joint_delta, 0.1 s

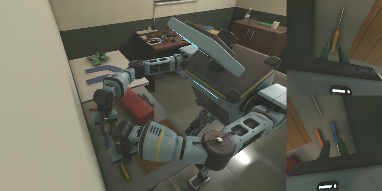R joints 118 20 -85 60 89 -80 -42, 678 -124 59, 13 18 -97, 98 -15 10, 28. L joints 122 9 -92 55 87 -85 -42, 664 75 58, 11 0 -99, -99 -3 -11, 28. Torso joints 353. Base. Camera 730 408 719, -35 -69 -64, -89 46 -1

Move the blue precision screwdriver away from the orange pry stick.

R481477499463490517485500 L500500500500500501501500 B500500500
